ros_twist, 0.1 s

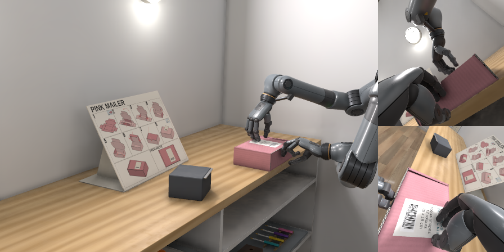R 590 -43 940, -6 -16 -99, 44 88 -17, 26, tips 16 26 124, 26 69 125, 6 67 125, -14 67 121. L 456 3 884, 73 10 -67, -67 -7 -74, 25, tips 16 -25 124, 25 -67 124, 6 -66 124, -13 -41 66. Base. Camera -142 1747 1406, 50 -84 -22, -85 -52 2

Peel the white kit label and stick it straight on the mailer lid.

right_twist: {linear: {x: -0.055, y: -0.001, z: 0.000}, angular: {x: 0.00, y: 0.00, z: 0.00}}
right_gripper: {position: 0.030}
right_thumb: {thumb_x: 0.000, thumb_y: 0.000, thumb_z: 0.000}
right_index: {index_x: 0.000, index_y: 0.000, index_z: 0.000}
right_middle: {middle_x: 0.000, middle_y: 0.000, middle_z: 0.000}
right_ring: {ring_x: 0.000, ring_y: 0.000, ring_z: 0.000}
left_twist: {linear: {x: 0.000, y: 0.000, z: 0.000}, angular: {x: 0.00, y: 0.00, z: 0.00}}
left_gripper: {position: 0.025}
left_thumb: {thumb_x: 0.000, thumb_y: 0.000, thumb_z: 0.000}
left_index: {index_x: 0.000, index_y: 0.000, index_z: 0.000}
left_middle: {middle_x: 0.000, middle_y: 0.000, middle_z: 0.000}
left_ring: {ring_x: 0.000, ring_y: 0.000, ring_z: 0.000}
cmd_vel: {linear: {x: 0.000, y: 0.000}, angular: {z: 0.00}}
